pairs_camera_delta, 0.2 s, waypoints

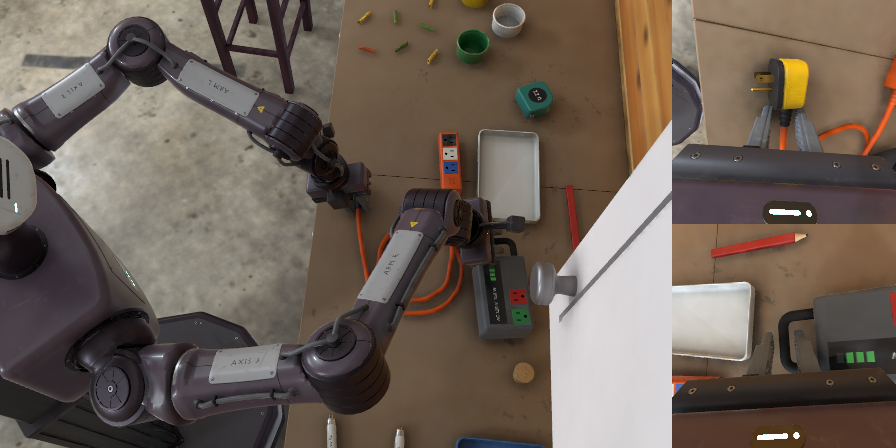R 294 31 1204, 55 17 81, 3 97 -23, 24. L 42 -37 1283, 38 40 84, 92 -13 -36, 26. Camera 2073, -5 -41 -91

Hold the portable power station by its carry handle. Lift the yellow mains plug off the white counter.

R: position x=+0 y=-1 z=+1 grip=-24 | L: position x=+0 y=-1 z=+0 rotation rx=+0.0 ry=+0.0 rz=-0.1 grip=-26
